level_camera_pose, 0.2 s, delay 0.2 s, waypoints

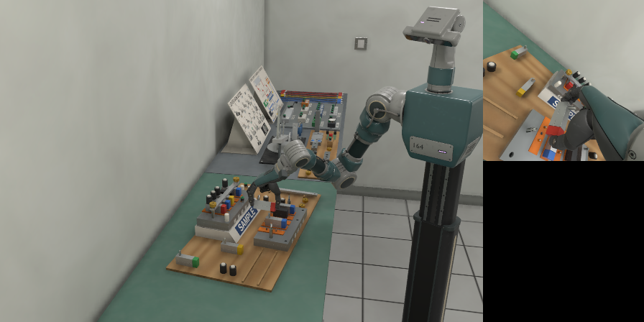R 73 802 1579, 2 100 8, -94 -1 33, 71, tips 15 5 124, 24 90 125, 6 90 125, -10 42 56, -22 42 51. Base. Camera 959, 0 38 93, 100 1 0
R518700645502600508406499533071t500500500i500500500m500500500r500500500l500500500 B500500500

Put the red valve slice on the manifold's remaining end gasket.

R523705646501600503406500534056t502521499i499490500m500489499r500499501l501499501
